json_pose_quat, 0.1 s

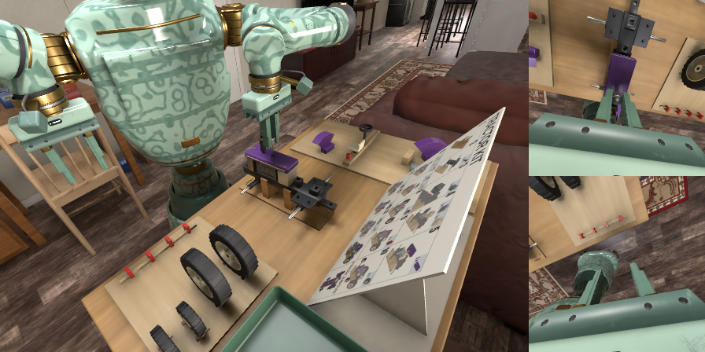R 386 -241 232, 1 1 -100, 17 -99 0, 47. L 442 132 184, 1 -1 -100, 34 -94 1, 16. Base. Camera 917 -126 498, -71 34 -61, 50 86 -9
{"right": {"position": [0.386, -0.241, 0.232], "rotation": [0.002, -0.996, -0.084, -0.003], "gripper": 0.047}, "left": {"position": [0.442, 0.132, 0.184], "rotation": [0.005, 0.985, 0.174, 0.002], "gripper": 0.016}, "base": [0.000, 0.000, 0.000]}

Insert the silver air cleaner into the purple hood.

{"left": {"position": [0.443, 0.132, 0.179], "rotation": [0.005, 0.985, 0.174, 0.001], "gripper": 0.000}}
